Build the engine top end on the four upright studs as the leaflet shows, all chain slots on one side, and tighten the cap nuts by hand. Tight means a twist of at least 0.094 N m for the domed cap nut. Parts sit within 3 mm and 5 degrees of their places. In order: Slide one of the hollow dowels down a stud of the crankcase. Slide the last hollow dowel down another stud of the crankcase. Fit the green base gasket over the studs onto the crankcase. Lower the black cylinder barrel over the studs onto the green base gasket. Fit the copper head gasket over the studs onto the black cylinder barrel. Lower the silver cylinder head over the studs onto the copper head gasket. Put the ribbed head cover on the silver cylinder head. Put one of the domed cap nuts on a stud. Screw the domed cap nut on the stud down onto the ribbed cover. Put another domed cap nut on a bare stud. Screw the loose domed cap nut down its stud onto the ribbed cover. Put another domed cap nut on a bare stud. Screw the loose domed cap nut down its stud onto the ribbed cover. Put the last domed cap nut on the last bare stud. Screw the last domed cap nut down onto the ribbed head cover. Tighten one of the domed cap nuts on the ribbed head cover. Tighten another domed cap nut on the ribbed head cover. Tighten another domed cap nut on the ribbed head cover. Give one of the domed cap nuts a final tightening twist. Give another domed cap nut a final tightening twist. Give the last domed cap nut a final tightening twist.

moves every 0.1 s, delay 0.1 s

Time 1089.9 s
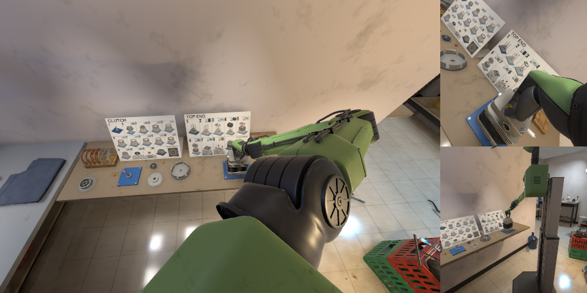C554 R520667356500600503456497590005t518529625i517551625m506545563r490543555e587574316 E451554

R500504500500500501500
R500505500i500484492
hold
hold
hold
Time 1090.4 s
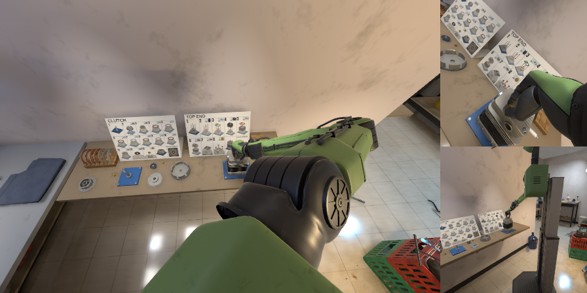C554 R520668356499600503456496590004t518529625i520552625m506545563r490543555e588577314 E451554

Rt502512497i499486494
Rt501504499i499496498
Rt500499500i500501500
Rt500498500i501502500
Rt500497500i501503500
Rt500496500i500504500
Rt499497500i498510500m500499505r500498504
Rt498501499m500498507r500497506
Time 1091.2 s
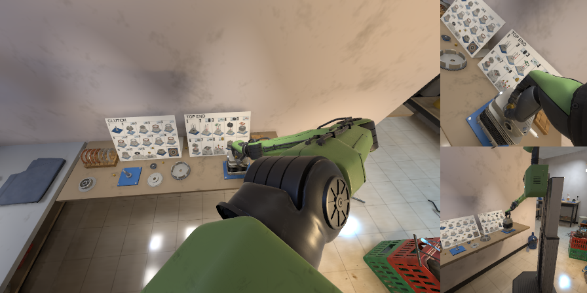C554 R520669356499600503456496590011t518525625i521557626m506545563r490543555e588577314 E451554

Rt498504499i497506500m500498507r500498508
Ri497502500m500500506
Ri497501500m500501504r500500504
R500500499m500501503
R500500498500500499500r500500502
